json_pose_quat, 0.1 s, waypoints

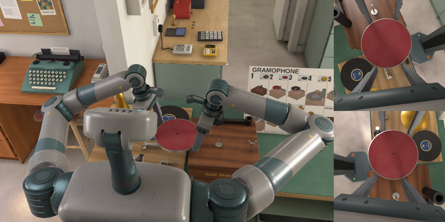R 479 -156 1010, 6 23 -97, 97 -25 0, 87. L 526 20 1010, -6 -22 -97, -97 24 0, 87. Base. Camera -389 -190 1940, 74 13 -66, 12 -99 -6
{"right": {"position": [0.479, -0.156, 1.010], "rotation": [0.074, -0.786, -0.607, -0.093], "gripper": 0.087}, "left": {"position": [0.526, 0.020, 1.010], "rotation": [0.090, 0.613, -0.782, 0.069], "gripper": 0.087}, "base": [0.000, 0.000, 0.000]}

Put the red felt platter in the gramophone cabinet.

{"right": {"position": [0.478, -0.227, 1.026], "rotation": [0.075, -0.787, -0.605, -0.098], "gripper": 0.086}, "left": {"position": [0.522, -0.058, 1.026], "rotation": [0.097, 0.604, -0.787, 0.074], "gripper": 0.085}}
